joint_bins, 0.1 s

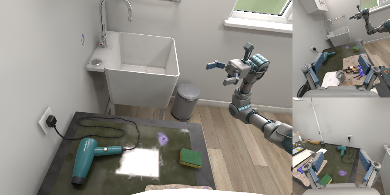R joints 45 56 37 126 -86 77 5, 454 -371 1119, 84 54 -6, 54 -84 -3, 96. L joints 69 59 -3 101 -47 79 -50, 479 281 1110, 22 -97 -14, -93 -16 -34, 96. Torso joints 149. Base. Camera 642 197 1479, 8 -71 -70, -97 -20 9

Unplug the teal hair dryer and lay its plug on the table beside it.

124 133 125 125 129 122 127 255 130 126 125 124 127 129 128 255 136 128 128 128
